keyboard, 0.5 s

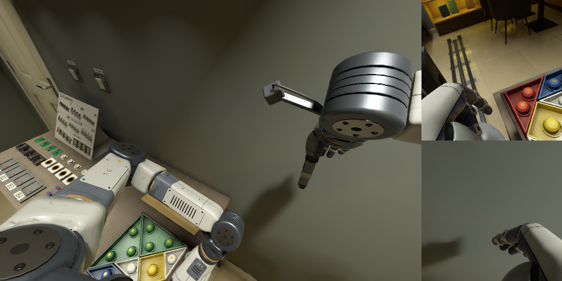R 211 283 276, 0 100 0, 59 0 81, 96, tips 15 -12 123, 21 106 124, 4 106 125, -13 107 122, -28 104 102. L -89 611 174, -32 92 21, 54 -1 84, 47, tips 15 -4 124, 16 -89 126, 7 -43 74, -10 -41 66, -21 -39 60. Base. Camera 750, 0 62 78, 100 0 0

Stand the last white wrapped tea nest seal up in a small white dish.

L> r1 x1
